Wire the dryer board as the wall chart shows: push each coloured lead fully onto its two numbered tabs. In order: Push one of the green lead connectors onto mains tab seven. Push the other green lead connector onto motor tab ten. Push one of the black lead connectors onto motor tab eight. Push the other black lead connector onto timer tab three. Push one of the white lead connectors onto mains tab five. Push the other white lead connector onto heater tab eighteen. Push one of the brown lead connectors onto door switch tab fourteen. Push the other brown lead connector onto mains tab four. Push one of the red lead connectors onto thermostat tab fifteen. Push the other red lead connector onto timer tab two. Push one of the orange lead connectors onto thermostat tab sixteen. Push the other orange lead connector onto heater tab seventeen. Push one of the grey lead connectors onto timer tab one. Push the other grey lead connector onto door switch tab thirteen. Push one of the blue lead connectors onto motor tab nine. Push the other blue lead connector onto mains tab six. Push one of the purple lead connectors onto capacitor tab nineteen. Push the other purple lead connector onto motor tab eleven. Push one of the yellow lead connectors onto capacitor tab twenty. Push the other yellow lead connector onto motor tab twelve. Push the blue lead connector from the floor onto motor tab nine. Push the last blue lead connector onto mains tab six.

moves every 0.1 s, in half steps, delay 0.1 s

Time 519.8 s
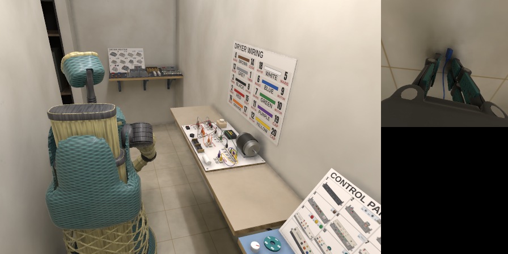C526 R351890612500600493600500509026e436749634

R500506500
R500506500
R500500500
hold
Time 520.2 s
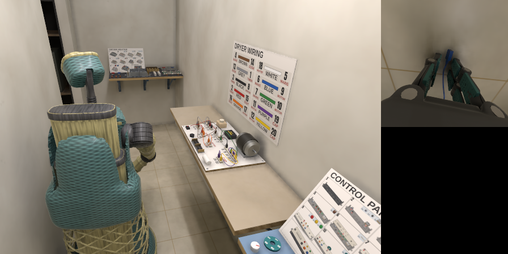C526 R351892612500600493600500509026e435750633

hold
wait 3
R501500498500500500487
R499502497
R499504497
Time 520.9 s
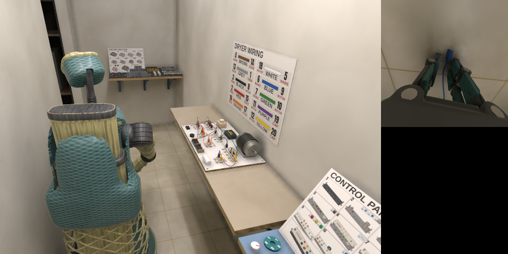C526 R351892612500600493600500509020e435750633

hold
R498502499498500499496
hold
hold
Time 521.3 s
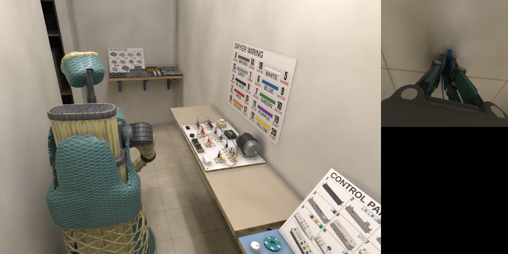C526 R351892612501600493600500509008e435750633

hold
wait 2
R500502500500500500497
hold
hold
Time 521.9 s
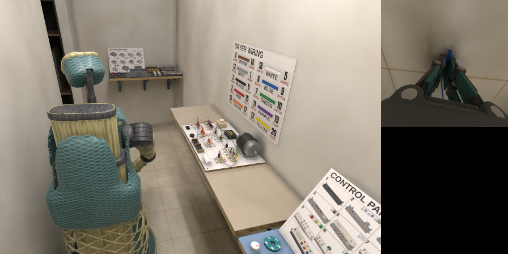C526 R351892612501600493600500509008e435750633

hold
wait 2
R502494501
R502482501502500501500
R500462500504500500500
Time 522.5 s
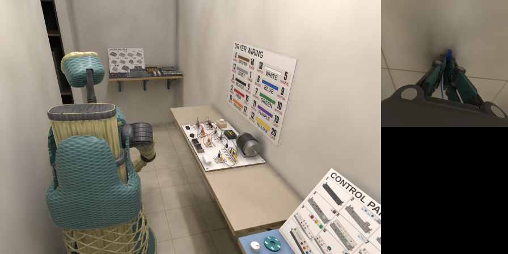C526 R351891612501600493600500509007e435750633

R499446502
R496434509504498500500
R494428513504496500500
R490424518502496501500
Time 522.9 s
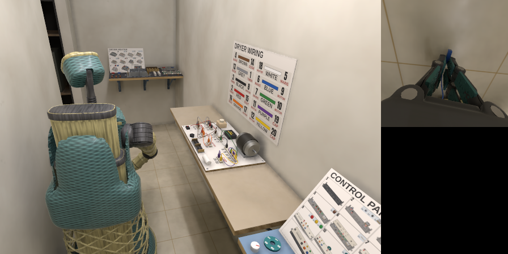C526 R350881613500600496600500509007e438744639

R489424519502496501500
R489424521503494499500
R488426523503494499500
R489432521501494498500
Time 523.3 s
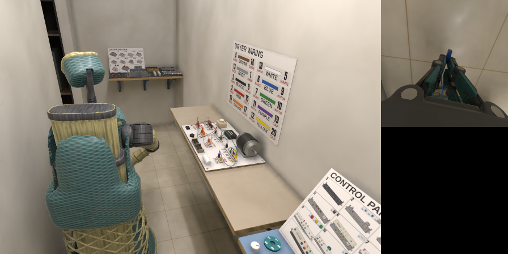C526 R348864617500600499599500513007e440735647

R492444518500496500500
R493460512500496500500
R495476507
R498490504
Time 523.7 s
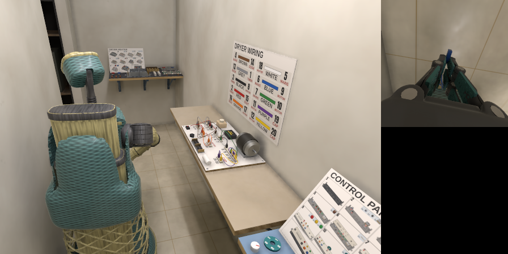C526 R346852621500600500599500517007e441726652

hold
hold
hold
R500498500
R500494500
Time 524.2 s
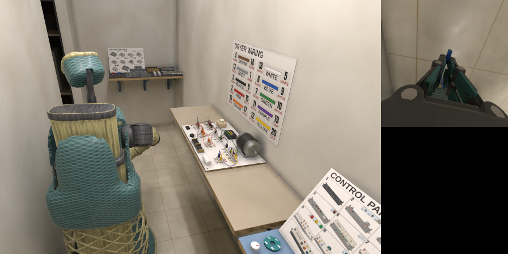C526 R346850621500600499599500517007e441726653

R500486500e503492497
R500480500e502482496
R500474500e499474497
R498470499e498470499
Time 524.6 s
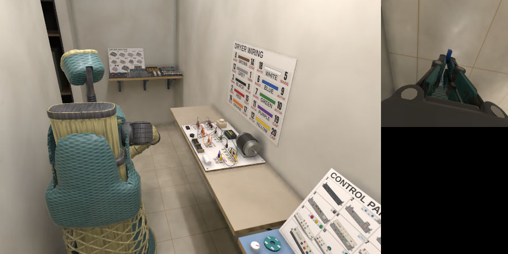C526 R346847621500600499599500517007e442723653

R500462500e500464500
R500456500e500458500
R500450500e501452503
R500450500e501454503
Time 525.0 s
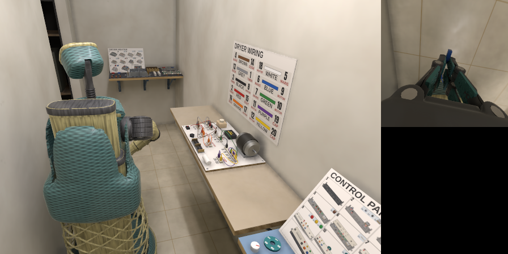C526 R346838621500600499599500517007e442715653

R500452500e501456503
R500458500e500460500
R500460500e498460499
R500460500e498460499
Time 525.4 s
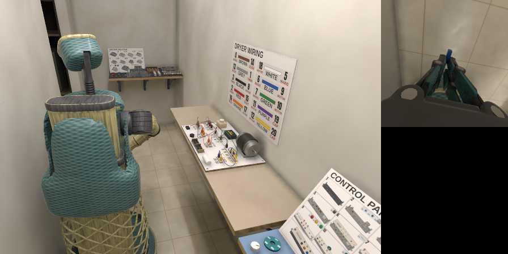C526 R346828621500600499599500517007e442706653

R500460500e500460500
R500462500e500462500
R500462500e498462499
R500460500e500460500
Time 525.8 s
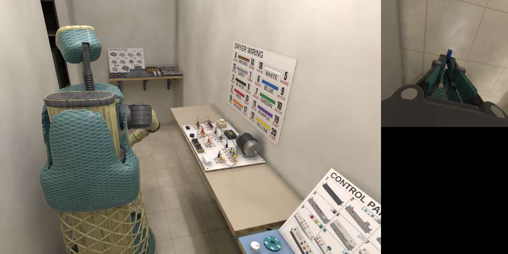C526 R346819621500600499599500517007e442697653

R500460500e500460500
R500460500e500462500
R500460500e500462500
R500460500e500460500
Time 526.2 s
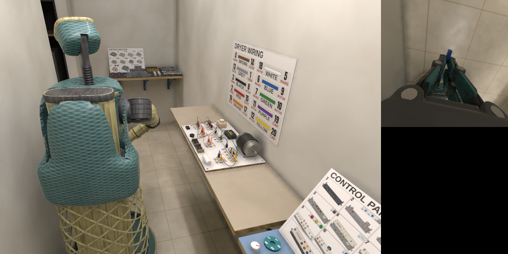C526 R346811621500600499599500517007e442688653

R500462500e498460499
R500462500e498460499
R500460500e498460499
R500456500e500458500
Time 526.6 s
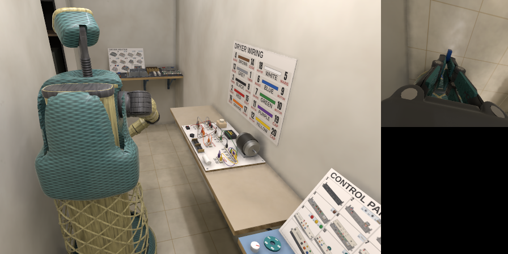C526 R346802621500600499599500517007e442680653

R500456500e500458500
R500460500e500460500
R500462500e498462499
R500458500e500460500
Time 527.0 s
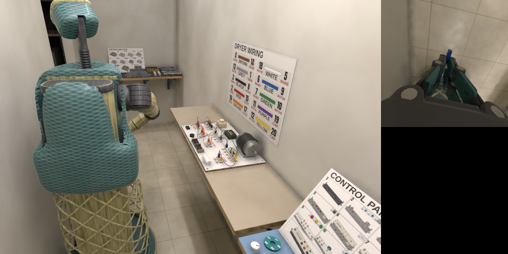C526 R346793621500600499599500517007e442671653

R500458500e500458500
R500460500e498460499
R498458499e498460499
R498460499e500460500
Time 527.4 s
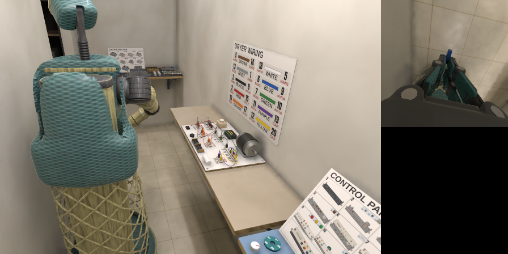C526 R346784621500600499599500517007e442662653

R500458500e500460500
R500458500e500458500
R500458500e500458500
R500460500e500458500
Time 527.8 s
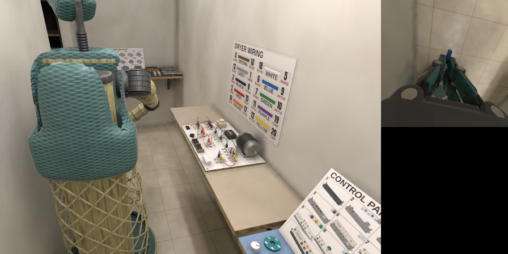C526 R346775621500600499599500517007e442653653

R500458500e500458500
R500456500e500458500
R500458500e500458500
R500458500e500458500
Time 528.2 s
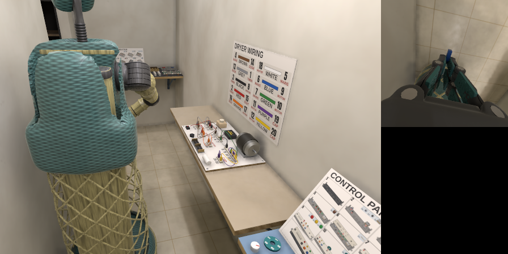C526 R346766621500600499599500517007e442644653

R500460500e500460500
R500460500e500460500
R500460500e500460500
R500462500e498462499
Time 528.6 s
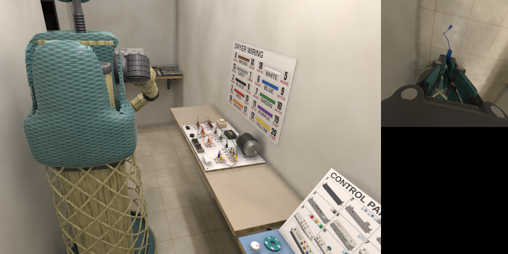C526 R346757621500600499599500517007e442635653

R500470500e497466497
R500476500e498472495
R498482499e499480497
R498488499e500490500
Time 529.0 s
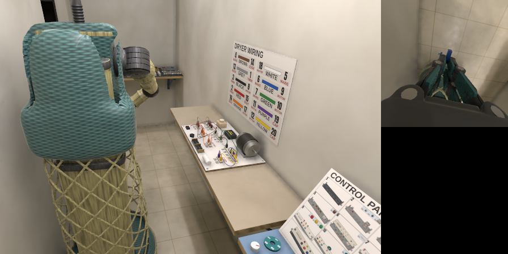C526 R346751621500600499599500517007e442627653

Re500496500
hold
hold
hold
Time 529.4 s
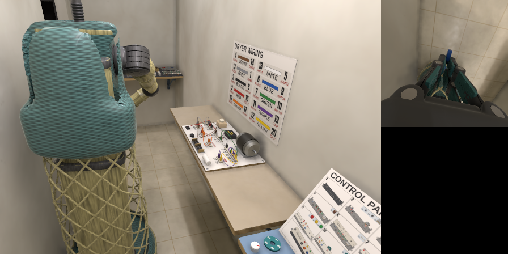C526 R346750621500600499599500517007e441626652

hold
hold
hold
hold
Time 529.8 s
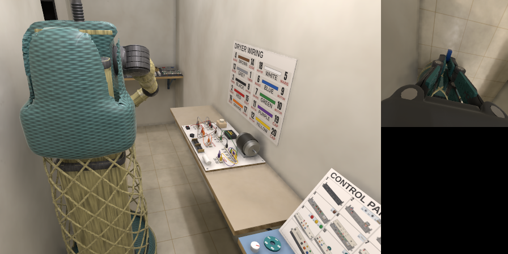C526 R346750621500600499599500517007e441626652

hold
hold
hold
hold
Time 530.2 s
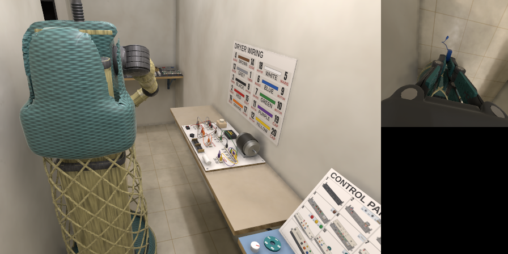C526 R346750621500600499599500517007e441626652

hold
hold
hold
hold
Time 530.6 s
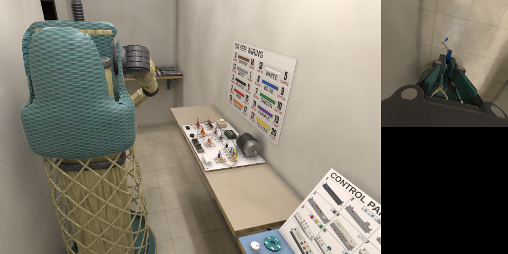C526 R346750621500600499599500517007e441626652

hold
hold
hold
hold
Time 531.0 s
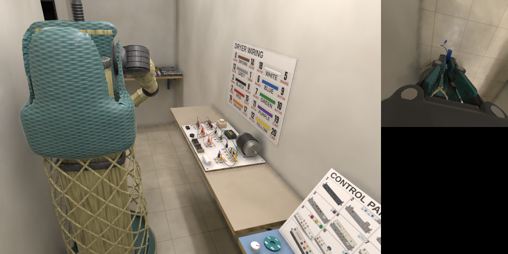C526 R346750621500600499599500517007e441626652

hold
hold
hold
hold
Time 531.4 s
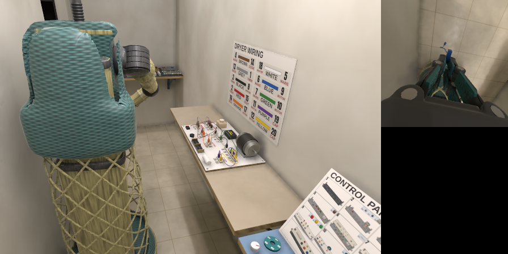C526 R346750621500600499599500517007e441626652

hold
hold
hold
hold
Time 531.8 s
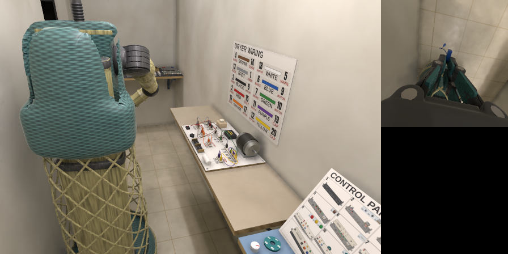C526 R346750621500600499599500517007e441626652

hold
hold
hold
hold
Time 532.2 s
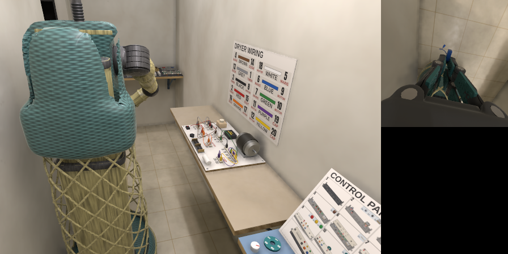C526 R346750621500600499599500517007e441626652

hold
hold
hold
hold
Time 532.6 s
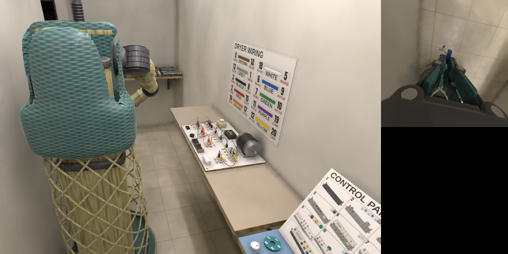C526 R346750621500600499599500517007e441626652

hold
R501488503
R501470507502498501500
R500444515
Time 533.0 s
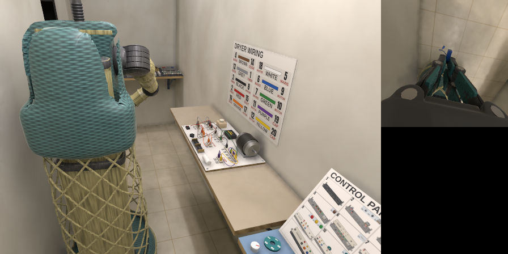C526 R346748622500600500599500517007e442626653

R499420522500498500500
R500400526498496499500
R501388529498494499500
R501382529501494498500
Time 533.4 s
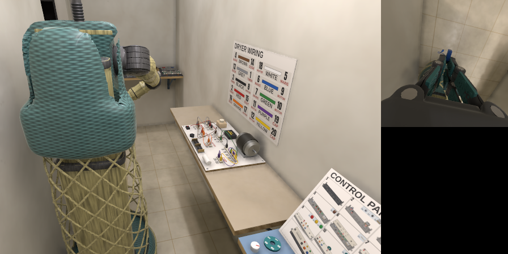C526 R346730626499600500598500520007e445615659

R500380530501494498500e522422531
R502380531e523422527
R504382532498496499500e525422524
R506380533498494499500e525416522
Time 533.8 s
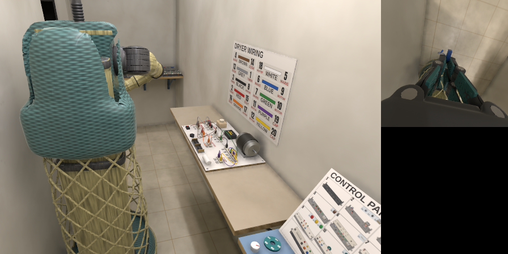C526 R347704633500600501597500523007e450598665

R506382531500494500500e525418517
R508380532501496498500e529420514
R508382532499496497500e530424511
R510382533498494499500
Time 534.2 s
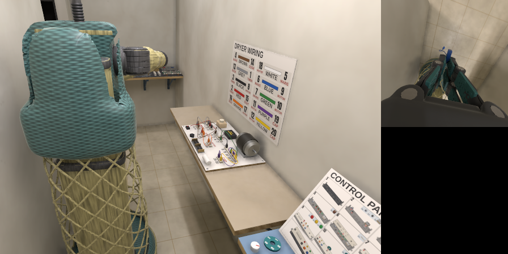C526 R348678640500600501596500527007e456580669

R510382533498494499500
R510382533
R509382530499496497500e529430499
R512382529499494497500
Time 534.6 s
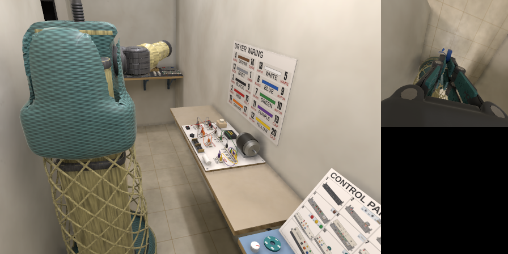C526 R351653647499600501595500530007e463563670

R512380527
R512378523500496500500e530430491
R512378518500496500500e531438489
R513378516498496499500e525434487
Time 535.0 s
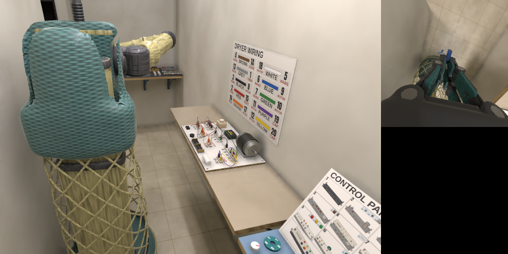C526 R353626653499600501594500533007e470548669

R513380514498496499500e526436485
R513380514500496500500e522438483
R514380513501496498500e520438483
R515378515499496497500e519440482
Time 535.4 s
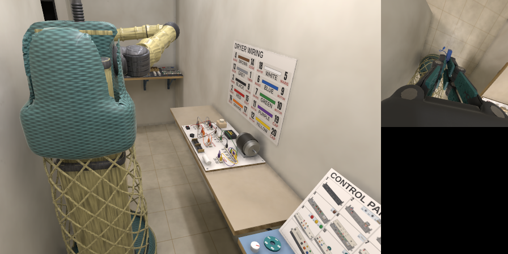C526 R357600656499600501593500536007e476534665

R513378514498496499500e517444481
R513378514e515446480
R513382514501496498500e511448481
R512392514e510454482
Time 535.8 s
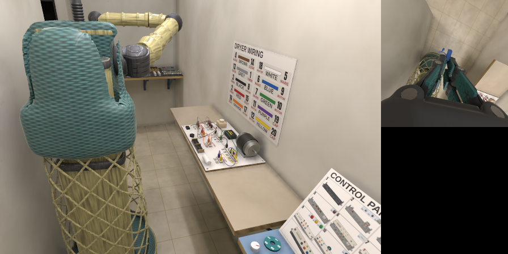C526 R360574659499600501592500538007e480521661

R509406510498498499500
R506436507498498499500
R504462506
R501484503
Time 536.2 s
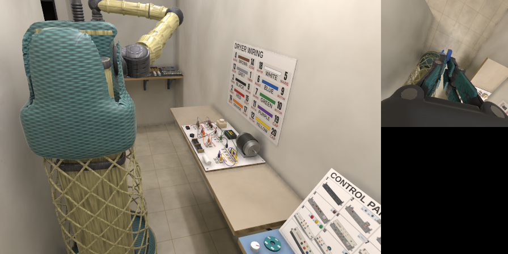C526 R362556661500600500592500540007e482513658

R500494500
hold
hold
hold
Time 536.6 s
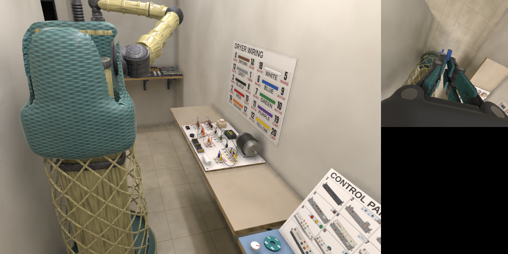C526 R362555661500600500592500540007e482512657

hold
hold
hold
B504500500
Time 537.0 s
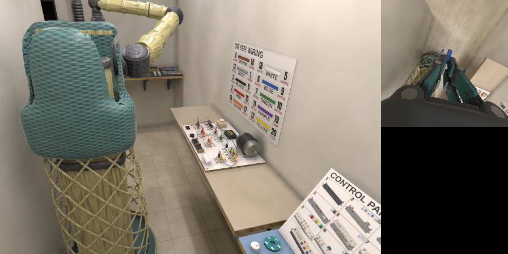C526 R362555661500600500592500540007e482512657

B513500500
B523500500
B531500501
B539500501
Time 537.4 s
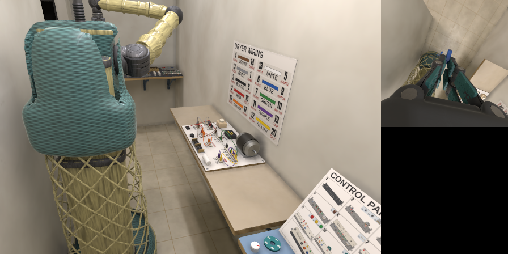C526 R361555668500600501592500540007e481512662

B547500501
B553500501
B557500501
B560500501
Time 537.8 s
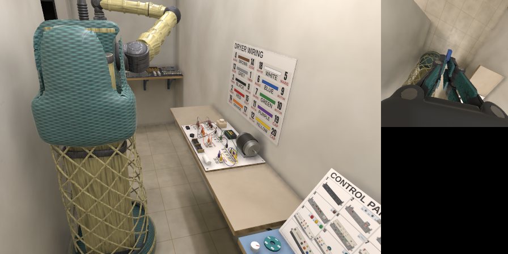C526 R357555689500600500591500541007e477512682

B561500501
B560500501
B558500501
B553500501
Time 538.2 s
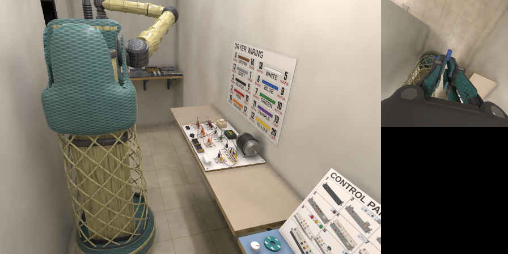C526 R352555715500600500591500541007e472512708

B547500501
B540500501
B533500501
B523500501
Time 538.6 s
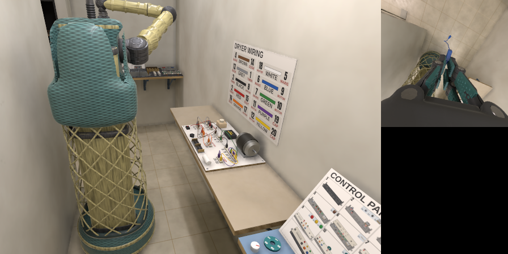C526 R348555734500600500591500541007e467512729

B512500501
B504500499
B501500494
B500500488
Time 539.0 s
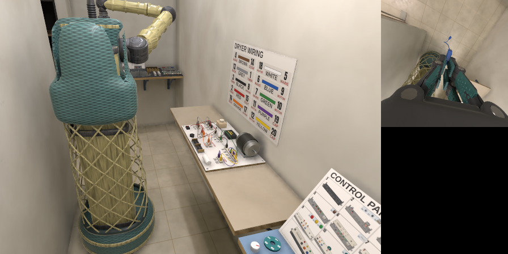C526 R347555738500600500591500541007e466512735

B501500482
B502500475
R502500501 B502500469
B502500463
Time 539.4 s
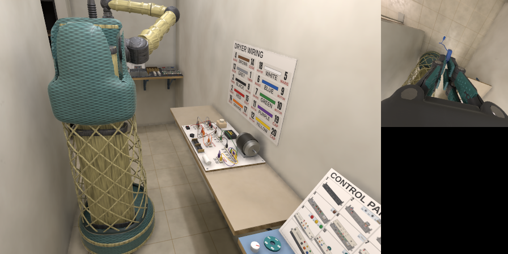C526 R356555741500600500594500535007e473512731

B503500457
B504500451
R502500501 B505500446
B505500442
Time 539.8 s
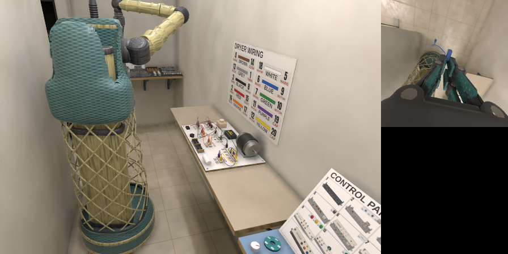C526 R376555744500600500597500522007e490512719

B505500436
B505500433
B506500429
R500500500 B506500425
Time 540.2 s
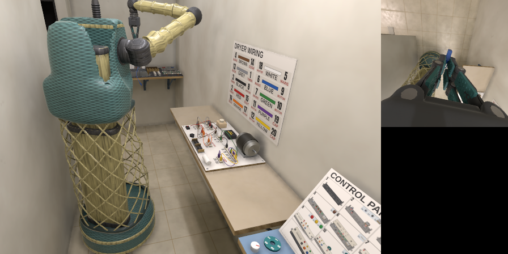C526 R406555743500600500600500503007e512512698

B506500423
B507500420
R499498497 B507500417
B507500415
